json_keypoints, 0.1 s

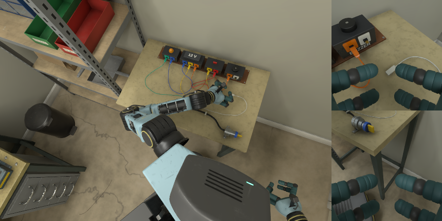R 316 -165 81, 35 74 -57, 91 -42 0, 18, tips 19 -17 109, 19 17 109, -19 17 109, -19 -17 109. L 457 259 71, 80 -10 -59, -12 -99 0, 18, tips 19 17 109, 19 -17 109, -19 -17 109, -19 17 109. Base. Camera 73 74 983, 9 32 -94, 79 -61 -13
{"right": {"points": [274.0, -254.1, 149.1, 298.3, -156.8, 80.5, 332.9, -172.9, 80.6], "thumb": [18.6, -17.4, 109.0], "index": [18.6, 17.1, 109.0], "middle": [-18.6, 17.4, 109.5], "ring": [-18.6, -16.9, 109.0]}, "left": {"points": [361.3, 270.2, 142.5, 454.9, 239.7, 71.2, 459.5, 277.6, 71.3], "thumb": [18.6, 17.0, 109.4], "index": [18.6, -17.3, 108.8], "middle": [-18.6, -17.0, 109.0], "ring": [-18.6, 17.3, 108.8]}, "base": [0.0, 0.0, 0.000]}

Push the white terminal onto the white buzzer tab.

{"right": {"points": [274.1, -254.1, 149.1, 298.5, -156.8, 80.4, 333.1, -172.9, 80.5], "thumb": [18.6, -17.3, 109.1], "index": [18.6, 17.0, 109.1], "middle": [-18.6, 16.8, 109.4], "ring": [-18.6, -16.9, 108.9]}, "left": {"points": [336.0, 275.1, 137.2, 414.3, 214.8, 66.6, 431.1, 248.5, 66.5], "thumb": [18.6, 17.0, 109.3], "index": [18.6, -17.4, 108.7], "middle": [-18.6, -16.3, 109.0], "ring": [-18.6, 16.6, 108.8]}, "base": [0.2, 0.1, 0.000]}
